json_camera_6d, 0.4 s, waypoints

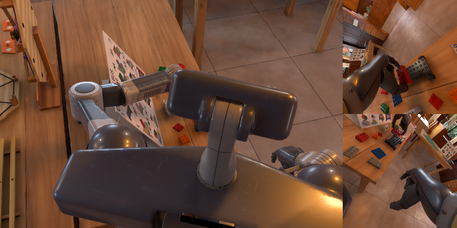R 350 186 1166, 0 64 77, -28 -74 62, 54, tips 15 0 125, 15 94 125, 6 43 75, -10 40 66, -22 39 60. L 108 -48 1372, -9 43 90, -93 29 -23, 38, tips 15 -10 124, 16 -82 125, 6 -44 64, -10 -41 58, -21 -41 52. Base. Camera 1129, 0 -64 -77
{"right": {"position": [0.350, 0.186, 1.166], "rotation": [-0.961, 0.212, -0.176, -0.276, -0.737, 0.617], "gripper": 0.054, "thumb": [0.015, 0.000, 0.125], "index": [0.015, 0.094, 0.125], "middle": [0.006, 0.043, 0.075], "ring": [-0.010, 0.040, 0.066], "little": [-0.022, 0.039, 0.060]}, "left": {"position": [0.108, -0.048, 1.372], "rotation": [0.364, 0.854, -0.373, -0.927, 0.293, -0.235], "gripper": 0.038, "thumb": [0.015, -0.010, 0.124], "index": [0.016, -0.082, 0.125], "middle": [0.006, -0.044, 0.064], "ring": [-0.010, -0.041, 0.058], "little": [-0.021, -0.041, 0.052]}, "base": [0.000, 0.000, 0.000]}

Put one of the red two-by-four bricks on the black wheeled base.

{"right": {"position": [0.350, 0.186, 1.166], "rotation": [-0.961, 0.213, -0.175, -0.276, -0.737, 0.617], "gripper": 0.054, "thumb": [0.015, 0.000, 0.125], "index": [0.014, 0.094, 0.125], "middle": [0.006, 0.043, 0.075], "ring": [-0.011, 0.040, 0.066], "little": [-0.021, 0.039, 0.060]}, "left": {"position": [0.110, -0.095, 1.304], "rotation": [0.600, 0.748, -0.285, -0.785, 0.480, -0.392], "gripper": 0.023, "thumb": [0.017, -0.045, 0.117], "index": [0.019, -0.048, 0.117], "middle": [0.006, -0.045, 0.063], "ring": [-0.011, -0.042, 0.057], "little": [-0.021, -0.041, 0.052]}, "base": [0.000, 0.000, 0.000]}
